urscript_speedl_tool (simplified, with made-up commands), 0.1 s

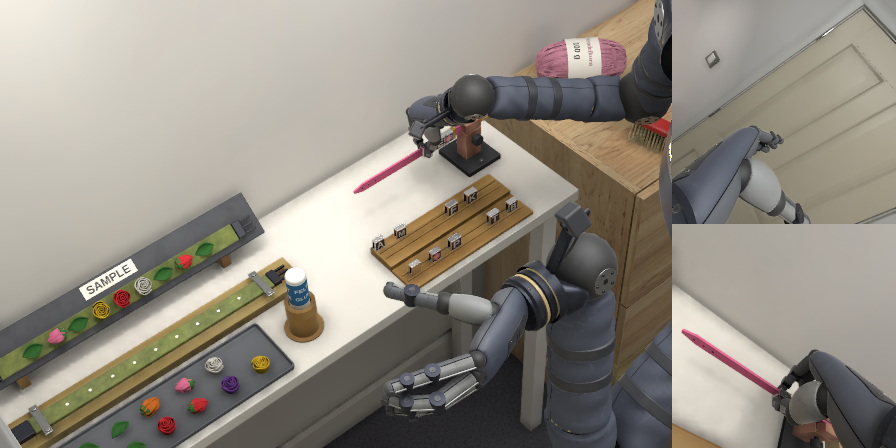R 36 1396 1487, -2 100 6, -58 -6 81, 0, tips 17 38 124, 17 56 125, 7 45 63, -10 43 56, -22 41 51. L -21 876 664, -100 -8 3, 3 -6 100, 96, tips 15 12 123, 21 -106 124, 4 -106 125, -13 -107 122, -28 -104 102. Base. Camera 1486, -7 73 68, 100 9 0

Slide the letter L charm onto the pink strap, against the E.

right: speedl(in_tool([-0.035, 0.000, 0.001, 0.00, 0.00, 0.00]), a=5)
right: rq_move(255)
right: set_thumb([0.000, 0.000, 0.000])
right: set_index([0.000, 0.000, 0.000])
right: set_middle([0.000, 0.000, 0.000])
right: set_ring([0.000, 0.000, 0.000])
right: set_little([0.000, 0.000, 0.000])
left: speedl(in_tool([0.000, 0.000, 0.000, 0.00, 0.00, 0.00]), a=5)
left: rq_move(0)
left: set_thumb([0.000, 0.000, 0.000])
left: set_index([0.000, 0.000, 0.000])
left: set_middle([0.000, 0.000, 0.000])
left: set_ring([0.000, 0.000, 0.000])
left: set_little([0.000, 0.000, 0.000])
set_base([0.000, 0.000, 0.00])
